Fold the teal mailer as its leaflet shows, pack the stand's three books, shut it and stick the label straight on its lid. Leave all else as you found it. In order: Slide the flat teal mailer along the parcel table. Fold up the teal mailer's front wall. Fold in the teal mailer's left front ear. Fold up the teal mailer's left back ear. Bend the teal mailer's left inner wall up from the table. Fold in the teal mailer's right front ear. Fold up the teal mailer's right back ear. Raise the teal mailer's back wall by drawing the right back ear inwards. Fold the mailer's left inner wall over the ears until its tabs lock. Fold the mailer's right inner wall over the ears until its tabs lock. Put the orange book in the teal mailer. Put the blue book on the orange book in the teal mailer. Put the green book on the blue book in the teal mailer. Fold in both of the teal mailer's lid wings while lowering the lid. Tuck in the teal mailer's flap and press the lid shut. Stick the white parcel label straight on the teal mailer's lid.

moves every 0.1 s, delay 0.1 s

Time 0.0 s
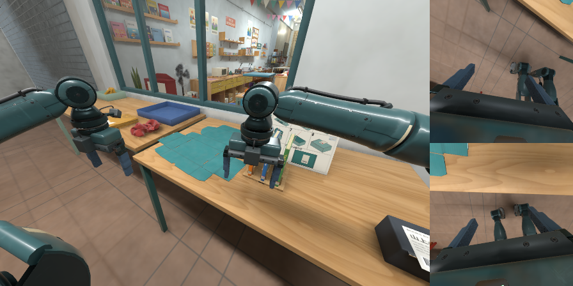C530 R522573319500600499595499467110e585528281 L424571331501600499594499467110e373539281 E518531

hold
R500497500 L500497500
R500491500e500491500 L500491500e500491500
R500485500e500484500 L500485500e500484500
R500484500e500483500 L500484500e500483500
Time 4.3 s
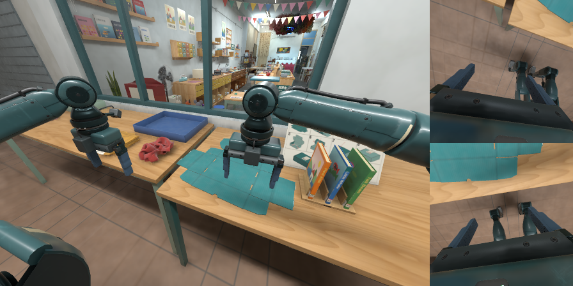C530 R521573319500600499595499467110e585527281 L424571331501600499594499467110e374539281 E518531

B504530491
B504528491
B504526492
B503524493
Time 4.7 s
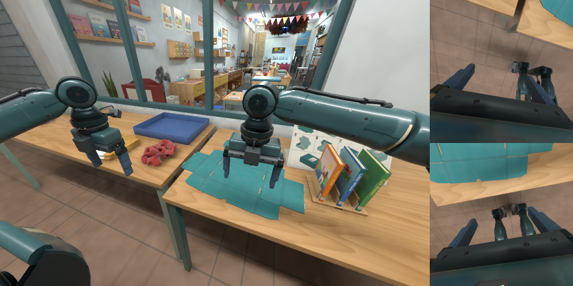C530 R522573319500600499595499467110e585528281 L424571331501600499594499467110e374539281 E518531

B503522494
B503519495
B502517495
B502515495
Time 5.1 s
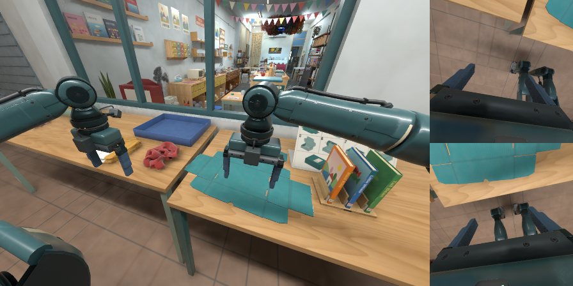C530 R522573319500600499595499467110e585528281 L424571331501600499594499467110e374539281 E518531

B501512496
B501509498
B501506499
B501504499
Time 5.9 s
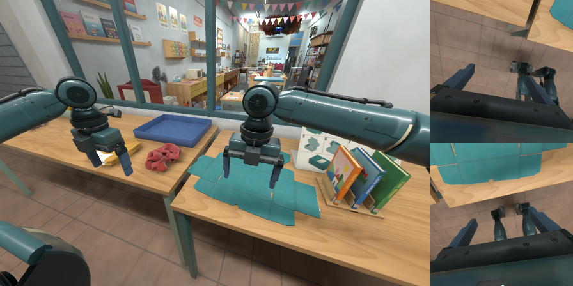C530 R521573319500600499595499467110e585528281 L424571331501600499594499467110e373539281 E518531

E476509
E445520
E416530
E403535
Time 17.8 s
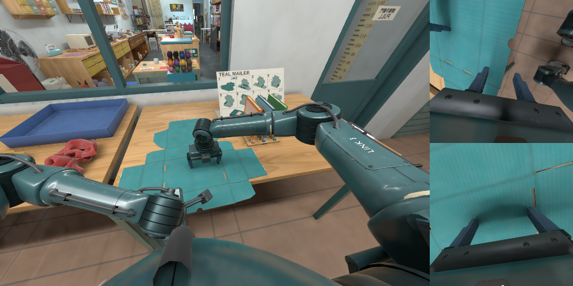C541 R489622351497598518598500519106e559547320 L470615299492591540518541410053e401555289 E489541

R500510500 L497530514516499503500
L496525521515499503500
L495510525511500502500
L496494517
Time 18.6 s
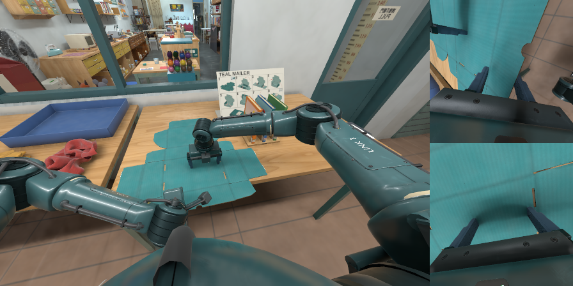C541 R489622351497598518598499519106e559547320 L468618309488581558516559421054e402557289 E489541

L495475521482501493493
L494480526477502489500
L494485529473502486500
L494492532474502484500
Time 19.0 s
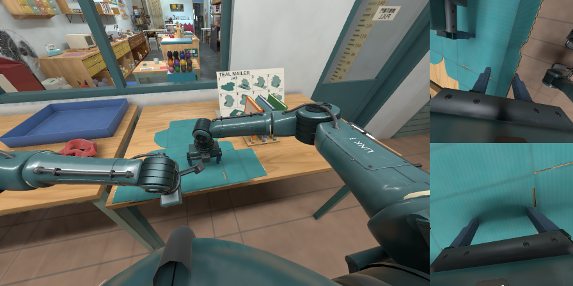C541 R488622352497598518598500518106e559547320 L466608316497594535519535408045e395547286 E489541

L494499533478501484500
L494506530488501488500
L494508527497500493500
L496509520500500497500
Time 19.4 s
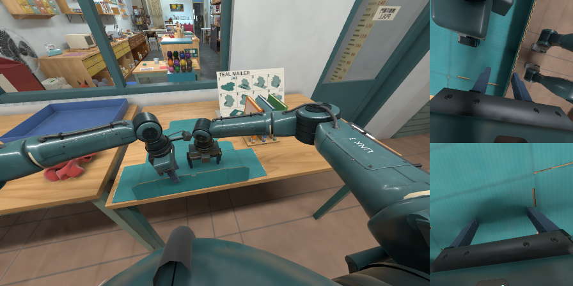C541 R488622352497598518598500518106e559547320 L464607329517598504520501402045e393548285 E489541

L498507511
L502498492500500502500
L505490475500500505500
L508492463499500509500e500486502
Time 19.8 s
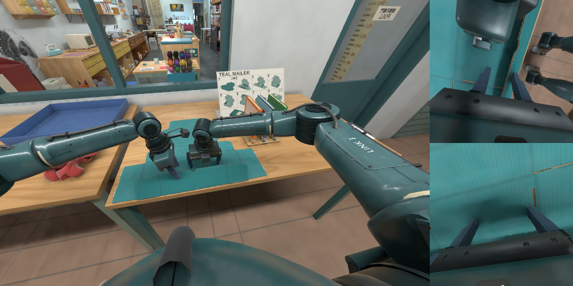C541 R488622351497598518598500518106e559547320 L463608332519598504520500402045e394549285 E489541

L508495460497498511500
L500489471496493507500
L488481483496487502500
L477485485496477498500
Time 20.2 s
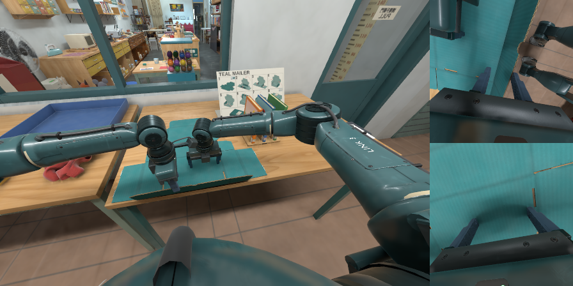C541 R488622351497598518598500518106e559547320 L465603317506600501525500403045e393544286 E489541

L471494482495469496500
L468499480494465496500
L467501480493464496500
L467501480493464496500
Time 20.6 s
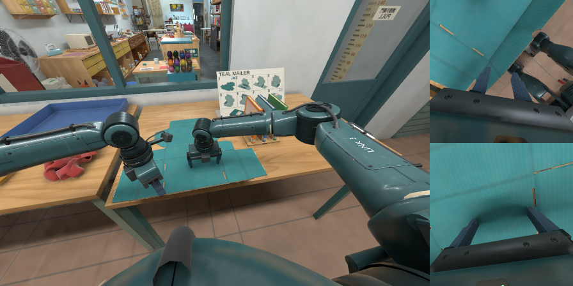C541 R488622352497598518598500518106e559547320 L453599309511599498563492423045e382543275 E489541

L467501481493464496500e474496459
L467501481494464496500
L470500483495467497500
L482500490496481498500
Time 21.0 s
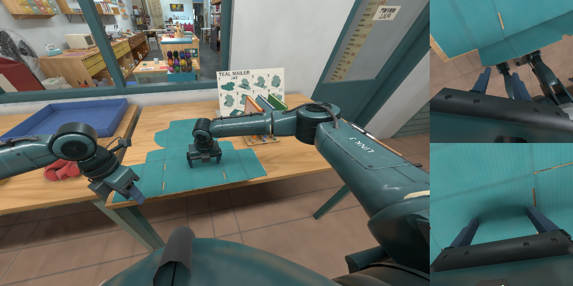C541 R488622351497598518598500518106e559547320 L438599301519598497593482469045e369543256 E489541

L494500497498494499500
hold
L500501501
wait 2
L500501502
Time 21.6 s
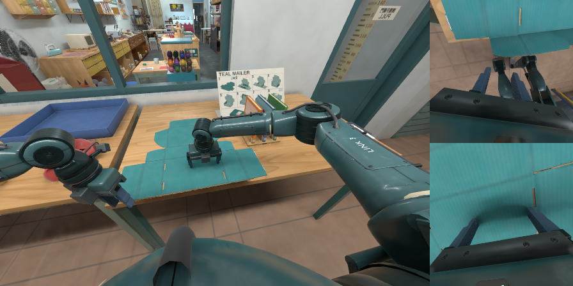C541 R488622352497598518598500518106e559547320 L433599298521598498597479486045e366543249 E489541

hold
L500501502
hold
hold
hold
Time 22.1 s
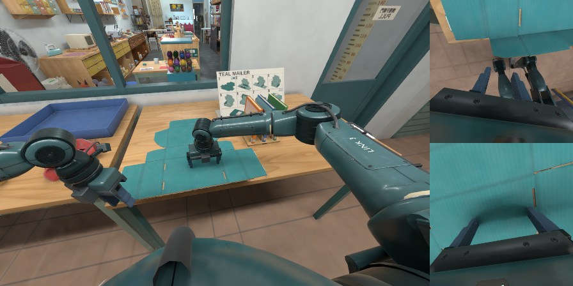C541 R488622352497598518598500518106e559547320 L434599298521598497597479486045e367543250 E489541

L494526504500499500500
L488549509500498500500
L484545519500497500500
L484527530500496500500
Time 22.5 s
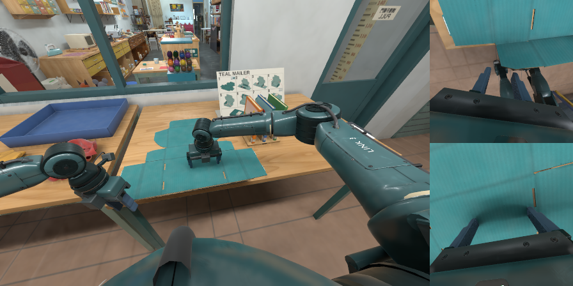C541 R489622352497598518598500518106e559547320 L430612301521598497597479488045e367547249 E489541

L491507540500495500500
L501495547500495500500e514500532
L518488548500495501500e521496542
L533491542500495501500
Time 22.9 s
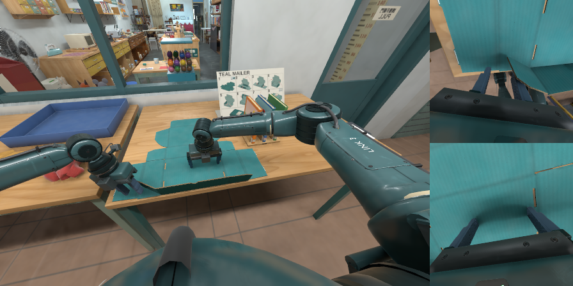C541 R489622352497598518598500518106e559547320 L428614318521598499598479495045e371549258 E489541

L541497528498496500500
L542503515497496500500
L540508502498496500500
L535511492500495500500
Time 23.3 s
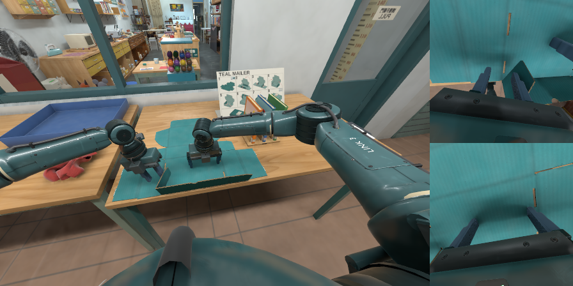C541 R489622352497598518598500518106e559547320 L446614328520598497598480502044e383550275 E489541

L527511485502494499500
L519509482503493499500e498503497
L510506487502494500500e497499497
L502503496501497500500
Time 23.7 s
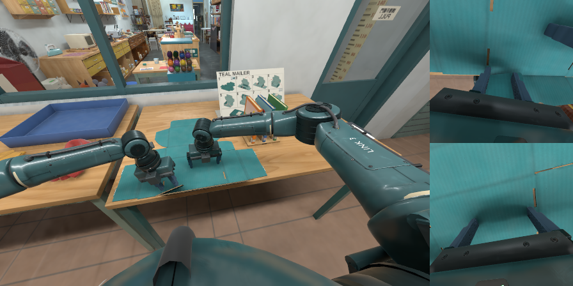C541 R489622352497598518598500518106e559547320 L457618322521598502597479510045e386553278 E489541

L487495513502499500500
L471487525503499501500
L457486519505497501500
L448489507506495501500
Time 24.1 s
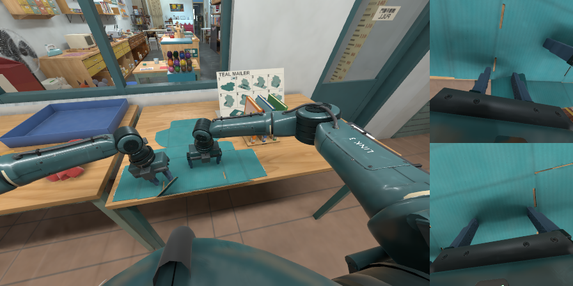C541 R488622352497598518598500518106e559547320 L449614328520598507597480512045e384551276 E489541

L445494505504496502500
L447498509501497504500e485492479
L448502511500498505500e491492487
L449505511500498505500
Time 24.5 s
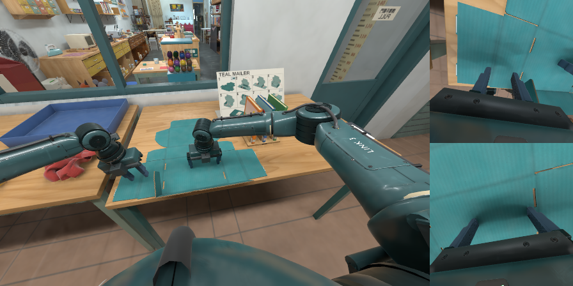C541 R489622352497598518598500518106e559547320 L425612331515598513597483517045e374548265 E489541

L451512509499498505500
L457517507499499505500
L473512504
L491505502
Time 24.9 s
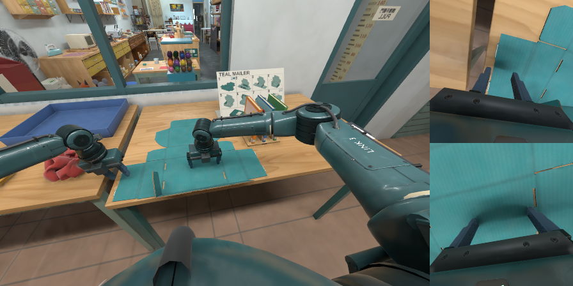C541 R489622352497598518598500518106e559547320 L405617334509599512598489519045e372548261 E489541

hold
hold
hold
hold
L502508503500501501500
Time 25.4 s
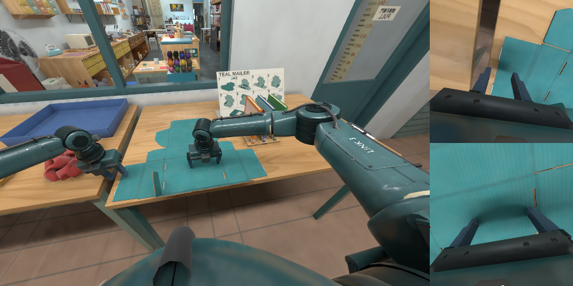C541 R489622352497598518598500518106e559547320 L405617334508599513598489519045e372548260 E489541

L503515505500501502500
L504515504
L504510502
L505506502
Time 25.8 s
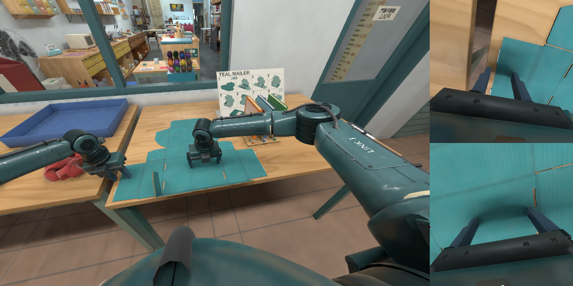C541 R489622352497598518598500518106e559547320 L406622336507599513598491518045e373550262 E489541

L507505502
L511505502
L513505503
L511502502500501496500
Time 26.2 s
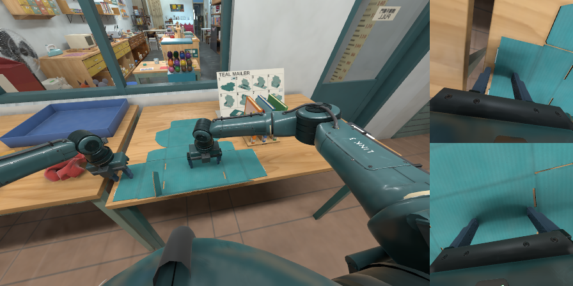C541 R489622352497598518598500518106e559547320 L407622336505599512598493518046e374551264 E489541

L508498502501501493500
L507493502502500486500
L508488502504500479500
L507483501505501474500
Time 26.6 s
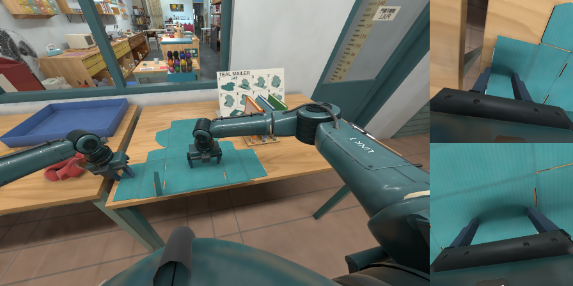C541 R489622351497598518598499519106e559547320 L409621336513598513597485518046e373551262 E489541

L508478502505501472500e491501480
L511475503504500478500
L515474504503500488500
L519478505
